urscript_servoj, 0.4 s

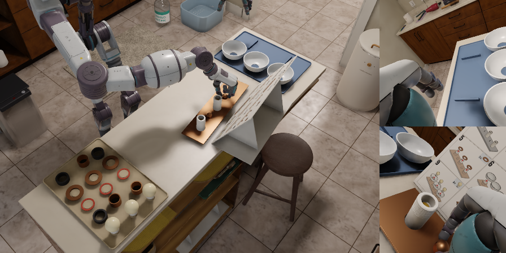R joints 96 7 -88 85 52 -59 41, 711 288 46, -1 0 -100, 72 69 -1, 9, tips 22 37 153, 24 78 155, 9 55 83. L joints 116 119 -93 137 56 -76 67, 382 612 194, 1 0 -100, -70 -71 0, 119, tips 22 14 152, 34 -130 153, 9 -130 155. Torso joints 490. Camera 1557 -551 1267, -50 38 -78, 60 80 0
servoj([1.6727, 0.1167, -1.5312, 1.4770, 0.9035, -1.0319, 0.7136]) # right
rq_move(236) # right
set_thumb([0.022, 0.037, 0.153]) # right
set_index([0.024, 0.078, 0.155]) # right
set_middle([0.009, 0.055, 0.083]) # right
servoj([2.0318, 2.0847, -1.6241, 2.3937, 0.9727, -1.3247, 1.1637]) # left
rq_move(0) # left
set_thumb([0.022, 0.014, 0.152]) # left
set_index([0.034, -0.130, 0.153]) # left
set_middle([0.009, -0.130, 0.155]) # left
set_torso([0.490])

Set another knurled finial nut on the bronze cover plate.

servoj([1.6157, -0.0148, -1.4877, 1.4526, 0.5927, -1.5217, 1.4328]) # right
rq_move(255) # right
set_thumb([0.021, 0.041, 0.152]) # right
set_index([0.024, 0.073, 0.154]) # right
servoj([2.0336, 2.0849, -1.6195, 2.3944, 0.9759, -1.3270, 1.1627]) # left
set_index([0.033, -0.130, 0.153]) # left
set_torso([0.489])
